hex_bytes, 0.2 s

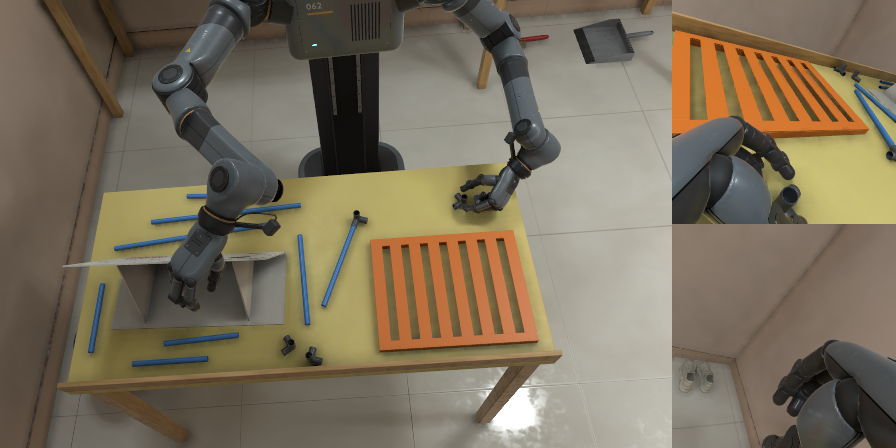R -299 920 401, -18 96 -20, -59 -27 -76, 29, tips 17 24 123, 26 70 125, 6 69 124, -13 40 67. L 256 1239 787, -81 56 19, 9 -20 98, 20, tips 17 -21 124, 26 -72 125, 6 -44 74, -13 -40 66. Base. Camera 2051, -5 86 50, 100 6 0

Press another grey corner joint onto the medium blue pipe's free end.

800800800800800800B3380080080080080080080080080080080080087A81D75D800800800C9E800800800800800800800800800800800800800800800
